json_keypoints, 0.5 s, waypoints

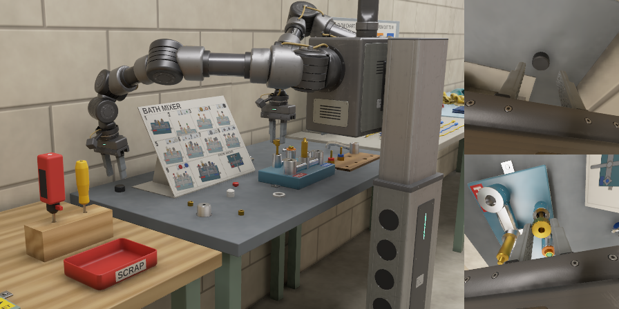R 337 52 956, 0 0 -100, 99 14 0, 28. L 585 536 880, 3 -19 -98, 99 15 0, 50. Base. Camera -792 1430 1304, 68 -70 -22, -71 -70 1
{"right": {"points": [337.1, 52.4, 1076.3, 313.7, 48.7, 956.3, 360.9, 55.5, 956.4]}, "left": {"points": [582.0, 558.9, 997.8, 619.6, 541.1, 879.9, 550.4, 530.6, 880.2]}, "base": [0.0, 0.0, 0.000]}

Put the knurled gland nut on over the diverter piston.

{"right": {"points": [336.4, 52.4, 1063.4, 317.4, 49.3, 943.4, 356.2, 54.9, 943.5]}, "left": {"points": [581.7, 559.0, 997.9, 619.4, 541.2, 880.1, 550.2, 530.7, 880.3]}, "base": [0.2, 0.0, 0.000]}
